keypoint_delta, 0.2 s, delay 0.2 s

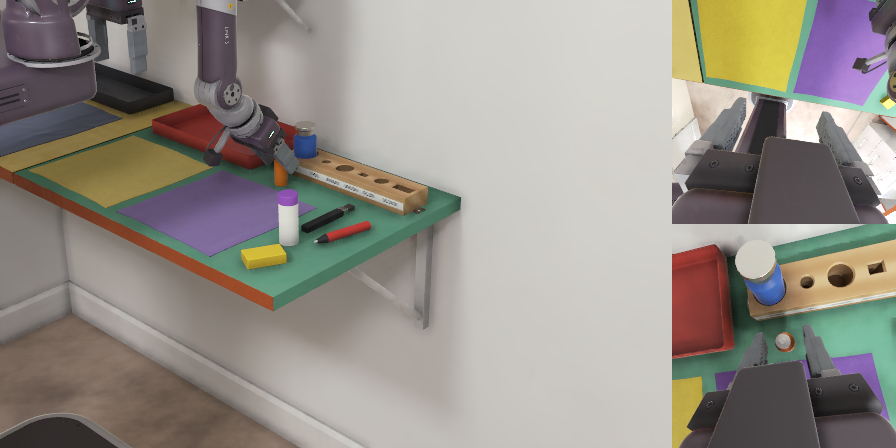R -102 717 1723, 42 77 48, 75 1 -67, 48. L -371 513 1681, 0 100 0, 75 0 -66, 94. Base. Camera 767, 0 44 90, 100 0 0

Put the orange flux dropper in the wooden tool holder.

R500500500535500468466500530 L500500500500500500500500500 B500500500
